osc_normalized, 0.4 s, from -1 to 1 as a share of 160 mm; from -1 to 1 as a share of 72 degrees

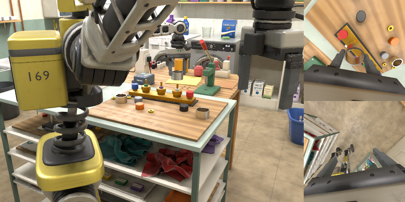R 342 -317 314, 0 0 -100, 0 -100 0, 110. L 505 446 159, 0 -1 -100, -99 12 0, 57. Base. Camera -26 -730 482, 31 89 -34, 95 -33 0

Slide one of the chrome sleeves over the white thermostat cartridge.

[0.000, 0.000, 0.000, 0.000, 0.000, 0.000, -1.00, 0.019, 0.009, -0.072, 0.000, 0.001, 0.010, 0.15, 0.000, 0.000, 0.000]
